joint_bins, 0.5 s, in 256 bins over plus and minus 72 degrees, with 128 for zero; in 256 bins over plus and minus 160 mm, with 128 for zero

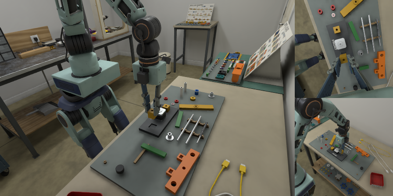R joints 33 24 29 118 -17 43 -83, 442 -60 110, -1 0 -100, 100 -1 -1, 25. Torso joints 398. Base. Camera 714 -480 475, -48 70 -53, 85 53 -7

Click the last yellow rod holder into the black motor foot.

126 135 124 129 122 120 131 0 128 128 128 128
